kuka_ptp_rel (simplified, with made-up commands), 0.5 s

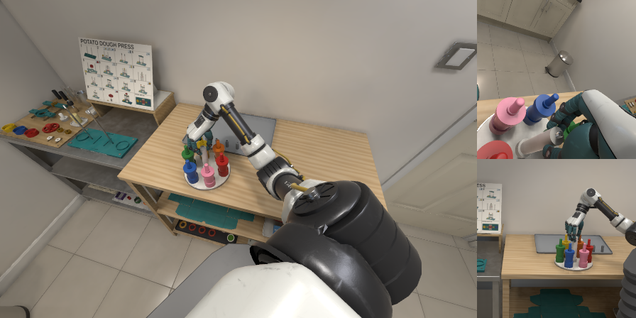R joints 31 30 97 69 -108 -54, 481 -287 139, 0 0 -100, 24 97 1, 19, tips 15 26 124, 24 60 126, 6 61 125, -10 40 64, -21 39 58. Torso joints 400. Base. Head -44 50. Camera 53 -58 648, 45 -45 -77, -70 -72 1

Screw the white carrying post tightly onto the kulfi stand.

PTP_REL {A1 -13.04, A2 -5.37, A3 19.14, A4 -34.23, A5 13.50, A6 48.23}
GRIP(3.1)
SET_thumb({thumb_x 1.3, thumb_y 4.6, thumb_z -1.3})
SET_index({index_x 0.0, index_y -2.5, index_z -1.4})
SET_middle({middle_x 0.1, middle_y -1.8, middle_z -1.1})
SET_ring({ring_x 0.1, ring_y -0.1, ring_z -4.5})
SET_little({little_x -0.5, little_y 0.5, little_z -3.3})
